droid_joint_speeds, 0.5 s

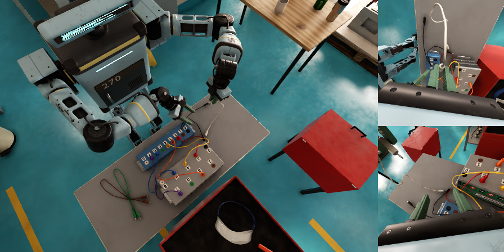R joints 99 -1 -105 104 39 -64 84, 412 165 228, 58 43 -70, 61 -79 2, 58. L joints 96 56 -75 104 -82 97 -47, 440 276 314, -1 -15 -99, 99 -11 0, 11. Torso joints 513. Base. Camera 734 -132 1149, -29 26 -92, 63 77 2

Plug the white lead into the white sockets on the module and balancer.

[0.05, -0.08, 0.07, -0.18, 0.19, 0.16, -0.25, 0.47, 0.60, -0.15, -0.37, 0.06, -0.02, 0.24, -0.75, 1.00, 0.002, 0.000, 0.000, 0.000]
